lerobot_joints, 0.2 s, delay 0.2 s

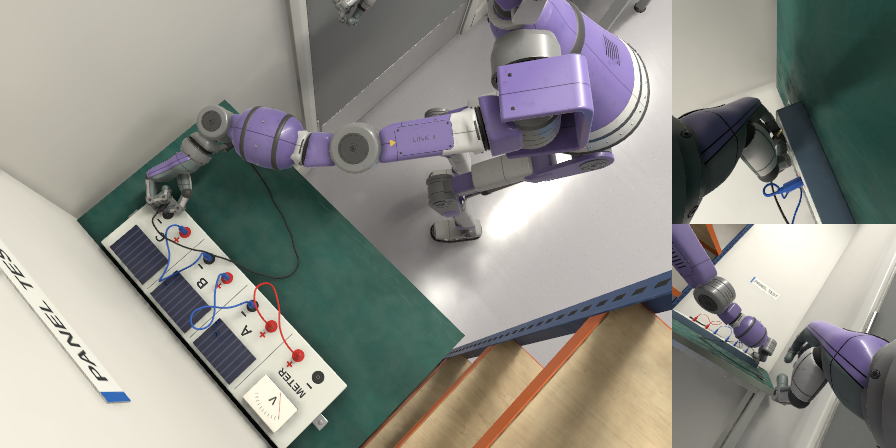R joints 8 67 0 139 10 5 45, 418 -123 92, 55 61 -57, 38 42 82, 11, tips 18 29 106, 18 66 108, 6 44 74, -10 40 66. L joints 105 9 -63 31 -11 -65 6, 782 313 46, 7 93 -36, -99 10 6, 0, tips 17 -41 104, 19 -53 107, 6 -44 67, -10 -42 61. Torso joints 299. Base. Camera 417 655 1123, 1 -29 -96, -100 -1 -1
{"right_j1.pos": 8.3, "right_j2.pos": 66.6, "right_j3.pos": -0.5, "right_j4.pos": 139.1, "right_j5.pos": 10.1, "right_j6.pos": 5.3, "right_j7.pos": 45.0, "right_grip.pos": 11, "right_thumb_x.pos": 17.8, "right_thumb_y.pos": 28.7, "right_thumb_z.pos": 106.4, "right_index_x.pos": 17.6, "right_index_y.pos": 65.8, "right_index_z.pos": 108.0, "right_middle_x.pos": 6.3, "right_middle_y.pos": 43.7, "right_middle_z.pos": 74.0, "right_ring_x.pos": -10.1, "right_ring_y.pos": 40.4, "right_ring_z.pos": 66.1, "left_j1.pos": 105.3, "left_j2.pos": 8.8, "left_j3.pos": -62.7, "left_j4.pos": 30.6, "left_j5.pos": -11.1, "left_j6.pos": -64.6, "left_j7.pos": 6.2, "left_grip.pos": 0, "left_thumb_x.pos": 17.1, "left_thumb_y.pos": -40.6, "left_thumb_z.pos": 104.1, "left_index_x.pos": 19.0, "left_index_y.pos": -53.4, "left_index_z.pos": 106.7, "left_middle_x.pos": 6.4, "left_middle_y.pos": -43.7, "left_middle_z.pos": 67.4, "left_ring_x.pos": -10.1, "left_ring_y.pos": -42.2, "left_ring_z.pos": 61.0, "t1.pos": 299.3, "forward.pos": 0.0, "left.pos": 0.0, "turn_left.pos": 0.0}

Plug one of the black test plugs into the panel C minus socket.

{"right_j1.pos": 8.3, "right_j2.pos": 66.6, "right_j3.pos": -0.5, "right_j4.pos": 139.1, "right_j5.pos": 10.1, "right_j6.pos": 5.3, "right_j7.pos": 45.0, "right_grip.pos": 12, "right_thumb_x.pos": 17.8, "right_thumb_y.pos": 28.7, "right_thumb_z.pos": 106.4, "right_index_x.pos": 17.4, "right_index_y.pos": 65.7, "right_index_z.pos": 107.7, "right_middle_x.pos": 6.1, "right_middle_y.pos": 43.8, "right_middle_z.pos": 74.3, "right_ring_x.pos": -10.1, "right_ring_y.pos": 40.4, "right_ring_z.pos": 66.2, "left_j1.pos": 105.3, "left_j2.pos": 8.7, "left_j3.pos": -62.7, "left_j4.pos": 30.5, "left_j5.pos": -11.1, "left_j6.pos": -64.5, "left_j7.pos": 6.2, "left_grip.pos": 8, "left_thumb_x.pos": 17.0, "left_thumb_y.pos": -31.6, "left_thumb_z.pos": 106.9, "left_index_x.pos": 17.6, "left_index_y.pos": -64.4, "left_index_z.pos": 107.5, "left_middle_x.pos": 6.1, "left_middle_y.pos": -44.1, "left_middle_z.pos": 75.9, "left_ring_x.pos": -10.1, "left_ring_y.pos": -40.3, "left_ring_z.pos": 65.4, "t1.pos": 299.3, "forward.pos": 0.0, "left.pos": 0.0, "turn_left.pos": 0.0}
